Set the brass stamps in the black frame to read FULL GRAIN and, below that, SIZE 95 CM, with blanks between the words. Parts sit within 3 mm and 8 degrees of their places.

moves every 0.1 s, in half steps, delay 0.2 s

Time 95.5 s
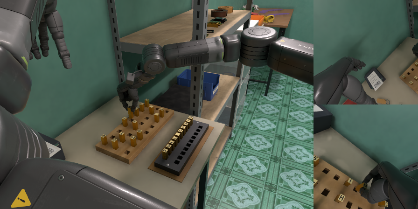C531 R470606425500600500414500551001t515534624i516557626m506544569r490540561l479539556e571552412 L443538368500600500573500432096t515512623i521394624m504394625r487393622l472396602e461532284

R588474480
R605486475m500500497r500501497l500501498e595484532
R615494472500500500500e604484528
R619498471500502500500m500501498r500501498l500501499
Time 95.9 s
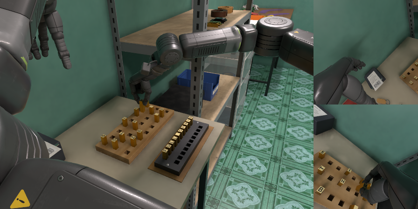C531 R484599422500600501414499551001t515534624i516557626m507544566r490541558l479540553e582546417 L442539368500600500573500432096t515512623i521394624m504394625r487393622l472396602e461532284

R619498471
R620500469m500501498r500501499l500501499
R618500469500500500500
R607498473
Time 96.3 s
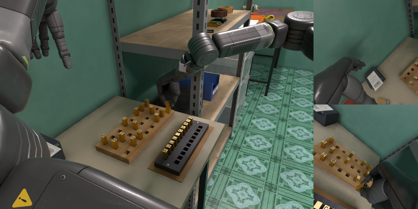C531 R505599417499600501414498552002t515534624i516557626m507545564r490542556l478541552e604545422 L443538368500600500573500432096t515512623i521394624m504394625r487393622l472396602e461532284

R593498477e585502490
R568506482
R546516486
R523530493
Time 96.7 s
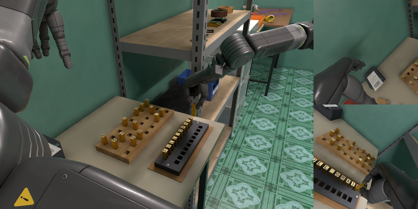C531 R528599412498600501414498552002t515534624i516557626m507545562r490542556l478541551e624546422 L443538368500600500573500432096t515512623i521394624m504394625r487393622l472396602e461532284

R508536498
R501534498
R501526498
R501512498502500499500
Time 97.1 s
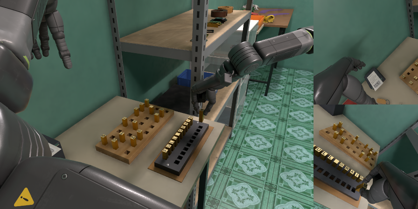C531 R533605411499600501414498552002t515534624i516557626m507545562r490542556l478541551e630549421 L443539368500600500573500432096t515512623i521394624m504394625r487393622l472396602e461532284

hold
hold
R499498498
hold
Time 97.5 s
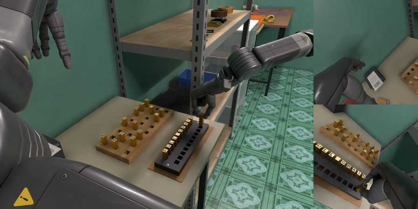C531 R533608411499600501414499552002t515534624i516557626m507545562r490542556l478541551e630550421 L443539368500600500573500432096t515512623i521394624m504394625r487393622l472396602e461532284

R499500498501502502500
R499500496501506502500
R501502496501506502500
R501504498501504502500
R501508498
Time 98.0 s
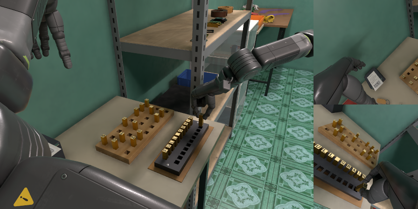C531 R532609411498600502415498553002t515534624i516557626m507545562r490542556l478541551e629551421 L443539368500600500573500432096t515512623i521394624m504394625r487393622l472396602e461532284

R501512498
R499512498t502511497r499501500
hold
hold
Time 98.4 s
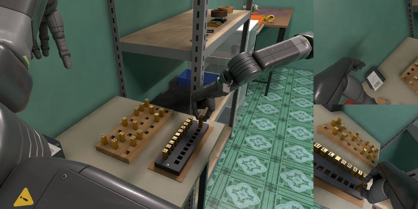C531 R533611411498600502416497555002t515534624i516557626m507545562r490542556l478541551e629552421 L443539368500600500573500432096t515512623i521394624m504394625r487393622l472396602e461532284

hold
R501506498
R501514498
R501516498
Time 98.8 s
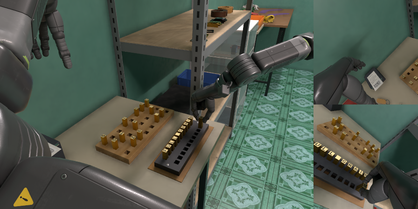C531 R532612411498600502416497555002t515534624i516557626m507545562r489543556l478541551e629552421 L443539368500600500573500432096t515512623i521394624m504394625r487393622l472396602e461532284

R501510498t501509498i501491497
R501502498t500503499i500497499
R501496498t500499500i500501500
R501494498t500499500i500501500
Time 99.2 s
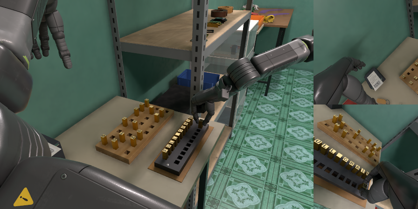C531 R532615411498600502416497555003t515534624i516557626m507545562r489543556l478541551e629553421 L443539368500600500573500432096t515512623i521394624m504394625r487393622l472396602e461532284

R500490500t500498500i500502500
R499474498t500498500i500502500
R498460501t500496500i499506500m500500502r500499501l500499501
R488458508502500499500t500497500r500500503e485476500
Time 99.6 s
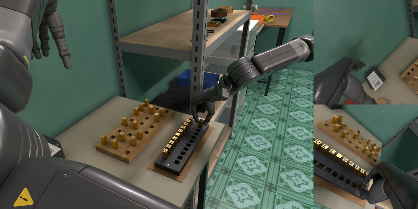C531 R532614411498600502416497555006t515532624i516559626m507545562r489543556l478541551e629553421 L443539368500600500573500432096t515512623i521394624m504394625r487393622l472396602e461532284

R473468521503500497500t500499500i499503500m500499507r500498506l501498505
R450480536505498494500m500498508r500499503l501499504
R431490550507498494500r501497504
R418496560508498493500m499501503r501498504l501500502
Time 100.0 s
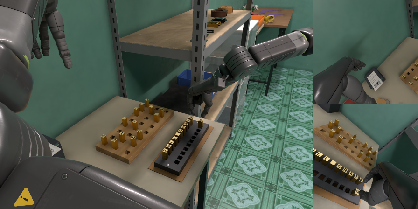C531 R530607413498600503416497555011t515529624i515565626m507545566r490542559l478540553e627549421 L443538368500600500573500432096t515512623i521394624m504394625r487393622l472396602e461532284

R411498564508498493500m499500502e409492504
R409498567508498493500m500500502r500500502l500500502e406492499
R409496567511498495500m500500502l500500502e406494492
R410496568511498495500r499501501e402498487
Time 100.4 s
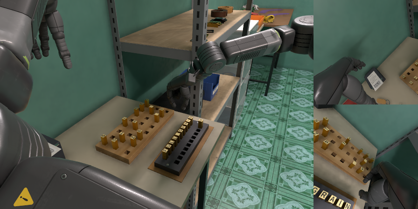C531 R512607426504600508415499553010t515529624i515565626m506544572r491539565l479539557e611548423 L443539368500600500573500432096t515512623i521394624m504394625r487393622l472396602e461532284

R409496567511496495500m500500501e401504481
R418498562509496495500i500500499l500500501e406510478
R428498553507498496500e415512473
R449504540507500496500e432514476
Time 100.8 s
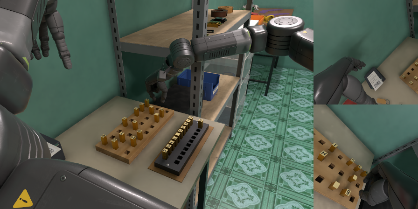C531 R496607439508599513414500552010t515529624i515565626m506544574r490540566l479539559e592547420 L443539368500600500573500432096t515512623i521394624m504394625r487393622l472396602e461532284

R466508527e451514481
R485508513
hold
hold
